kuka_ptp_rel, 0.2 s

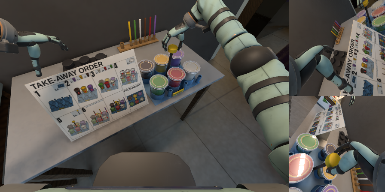R joints 82 29 -36 36 128 -110 -35, 620 -132 236, -1 1 -100, -1 100 1, 50, tips 13 7 104, 20 69 105, 6 70 106. L joints 63 102 -41 129 110 -74 59, 417 296 325, 0 -1 -100, -97 24 0, 81, tips 13 24 95, 18 -102 96, 3 -103 97. Torso joints 287. Base. Head 0 52. Camera 111 2 583, 55 0 -83, 0 -100 0

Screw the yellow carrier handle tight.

R: PTP_REL {A1 -0.21, A2 0.07, A3 0.17, A4 0.34, A5 -0.17, A6 0.34, A7 -0.39}
R: GRIP(48.2)
L: PTP_REL {A1 -0.14, A2 0.06, A3 -0.04, A4 -0.15, A5 0.00, A6 0.21, A7 -0.28}
